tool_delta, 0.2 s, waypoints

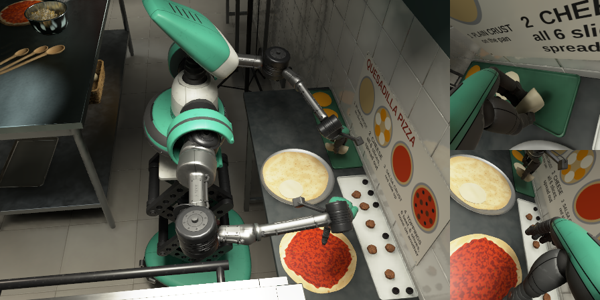R 293 986 628, 2 100 2, 43 -2 90, 96, tips 15 -12 123, 21 106 124, 4 106 125, -13 107 122, -28 104 102. L 411 1101 1024, 2 100 1, -60 2 -80, 4, tips 15 -38 125, 21 -56 125, 4 -56 125, -10 -40 63, -21 -39 57. Base. Camera 1162, 0 73 68, 100 1 0

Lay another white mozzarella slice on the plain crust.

R500500500t500500500i500500500m500500500r500500500l500500500 L490550501500499500499t500500500i500500500m500500499r500500500l500500500
